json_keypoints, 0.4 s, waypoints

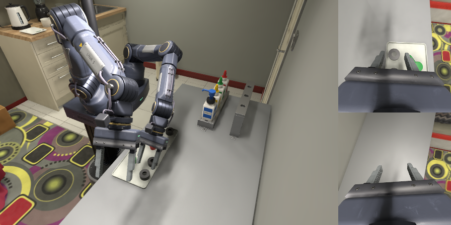R 496 -539 265, 19 -59 -79, -95 -32 0, 72. L 460 -345 67, 0 -65 -76, -100 0 0, 56. Base. Camera 766 -763 722, -35 71 -62, 90 44 0
{"right": {"points": [472.9, -468.1, 359.2, 539.4, -524.3, 264.8, 452.5, -553.2, 265.2]}, "left": {"points": [460.0, -267.0, 158.1, 422.1, -345.6, 67.3, 498.5, -345.2, 67.3]}, "base": [0.0, 0.0, 0.000]}

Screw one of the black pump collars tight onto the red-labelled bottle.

{"right": {"points": [472.5, -468.0, 359.2, 538.9, -524.2, 264.7, 452.0, -553.1, 265.1]}, "left": {"points": [460.6, -280.8, 136.2, 422.7, -359.3, 45.3, 499.1, -359.0, 45.3]}}
